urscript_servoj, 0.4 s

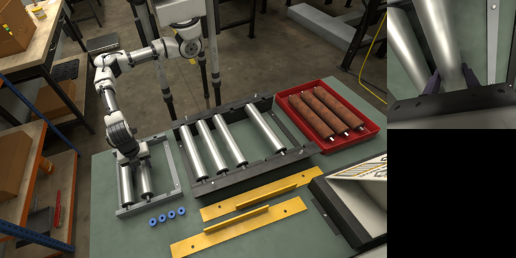R joints 90 94 -95 98 93 -84 7, 639 -345 55, 0 0 -100, -1 100 0, 47. Torso joints 612. Base. Camera 1137 -170 768, -65 8 -76, 28 95 -15
servoj([1.5626, 1.6387, -1.6641, 1.7028, 1.6301, -1.4683, 0.1242])
rq_move(145)
set_torso([0.612])
set_base([0.000, 0.000, 0.0000])

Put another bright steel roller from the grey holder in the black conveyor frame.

servoj([1.5507, 1.7630, -1.5358, 1.7866, 1.7681, -1.5614, 0.2287])
rq_move(184)
set_base([0.000, 0.000, -0.0003])
